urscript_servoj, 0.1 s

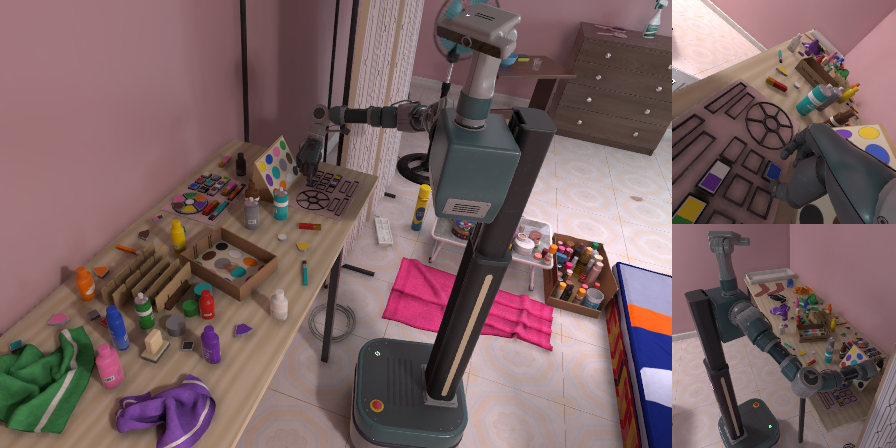R joints 18 64 -21 72 104 -79 -89, 448 -425 42, -1 0 -100, 26 97 0, 19, tips 15 23 124, 15 70 125, 7 44 74, -10 40 66, -21 40 59. Torso joints 700. Base. Camera 325 1058 988, 1 -79 -61, -99 -8 9
servoj([0.3100, 1.1133, -0.3698, 1.2542, 1.8139, -1.3712, -1.5523])
rq_move(205)
set_thumb([0.015, 0.023, 0.124])
set_index([0.015, 0.070, 0.125])
set_middle([0.007, 0.044, 0.074])
set_ring([-0.010, 0.040, 0.066])
set_little([-0.021, 0.040, 0.059])
set_torso([0.700])
set_base([0.000, 0.000, 0.0000])

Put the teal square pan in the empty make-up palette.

servoj([0.3237, 1.1352, -0.3544, 1.3081, 1.8151, -1.3617, -1.4655])
rq_move(202)
set_thumb([0.016, 0.022, 0.124])
set_index([0.015, 0.071, 0.125])
set_middle([0.007, 0.043, 0.073])
set_little([-0.022, 0.039, 0.059])
set_base([0.000, 0.000, -0.0001])
